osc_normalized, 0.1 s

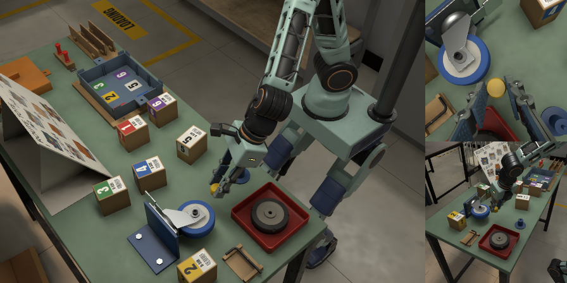R 519 74 113, 38 -16 -91, -40 -92 0, 30. Base. Camera 943 583 1025, -41 -52 -75, -79 61 1

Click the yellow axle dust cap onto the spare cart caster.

[0.091, 0.052, 0.033, -0.004, 0.002, 0.030, 0.70, 0.000, 0.000, 0.000]
